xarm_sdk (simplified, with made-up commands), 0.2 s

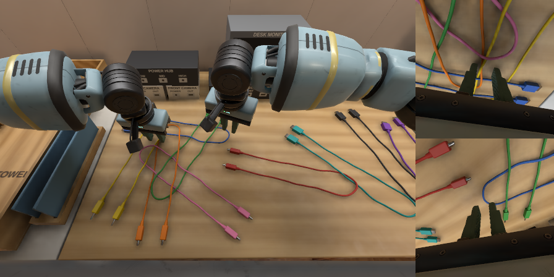R 538 -61 51, 19 -8 -98, 40 92 0, 17. L 528 152 16, 21 -3 -98, 17 99 1, 27. Base. Head 0 53. Camera 211 0 430, 60 0 -80, 0 -100 0
right.set_servo_cartesian([537.6, -60.9, 50.8, -179.9, 11.8, 156.6])
right.set_gripper_position(129)
left.set_servo_cartesian([528.1, 152.1, 16.2, 179.6, 12.1, 170.2])
left.set_gripper_position(210)
base.move(0.0, 0.0, 0.0)
head.move(0.1, 52.9)

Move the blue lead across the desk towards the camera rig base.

right.set_servo_cartesian([534.9, -59.8, 40.6, -179.9, 11.9, 148.0])
left.set_servo_cartesian([528.1, 152.2, 15.7, 179.6, 12.2, 170.1])
head.move(0.1, 52.8)
